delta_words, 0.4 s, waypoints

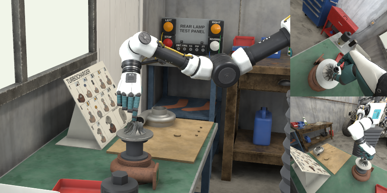R -25 445 1485, 0 100 0, -3 0 -100, 15, tips 15 26 124, 16 68 125, 7 44 74, -10 40 66, -21 39 59. Base. Camera 655, 0 25 97, 100 -2 0

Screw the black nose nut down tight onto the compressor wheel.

R right 2 up 1 ccw 3 open 1t500500500i500500500m500500500r500500500l500500500 B500500500
